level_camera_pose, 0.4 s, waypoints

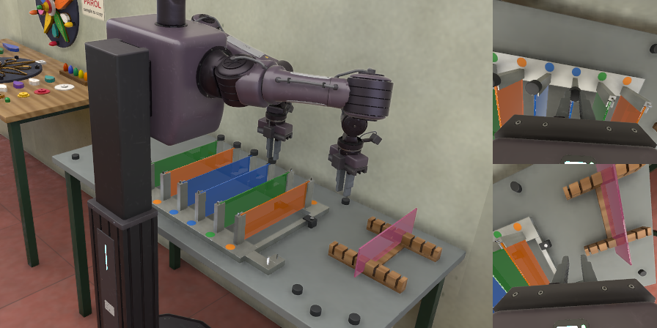R 315 710 1331, 0 100 0, 52 0 -85, 22. L 131 752 1630, 0 100 0, 78 0 -63, 16. Base. Camera 891, 2 44 90, 100 -6 0
R579677583500600500552500415022 L533688658500600500578500437016 B500500500

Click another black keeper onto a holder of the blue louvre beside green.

R579680570500600500537500407044 L527681661500600500578500437016
